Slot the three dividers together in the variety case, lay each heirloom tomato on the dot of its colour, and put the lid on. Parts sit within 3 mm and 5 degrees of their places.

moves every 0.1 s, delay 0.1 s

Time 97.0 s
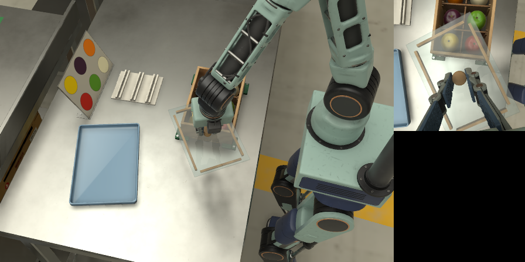C557 R507753427498596530600499507026e558616424

R508499552501521500500
R508500552501521500500
R507501549501519500500
R506502544501517500500
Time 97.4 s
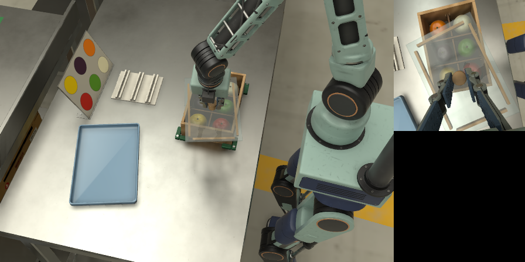C557 R510753447507596528598499479026e558617429

R505505533501513500500
R503508520501508500500
R501505509501503500500
hold
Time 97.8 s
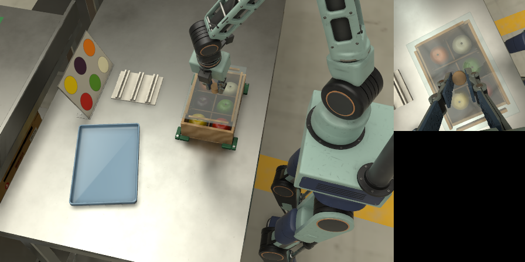C557 R512756462512596527592499460026e556619436

hold
hold
R500505499
R500510499
